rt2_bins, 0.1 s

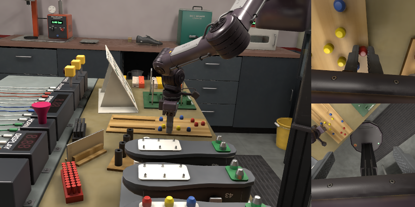R 376 23 589, 0 0 -100, 0 -100 0, 110. L 330 343 24, 0 0 -100, -42 91 0, 15. Base. Camera -238 1269 487, 54 -78 -32, -81 -58 5

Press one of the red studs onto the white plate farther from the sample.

0 128 128 128 128 128 128 0 126 133 134 128 128 140 255 128 128 128
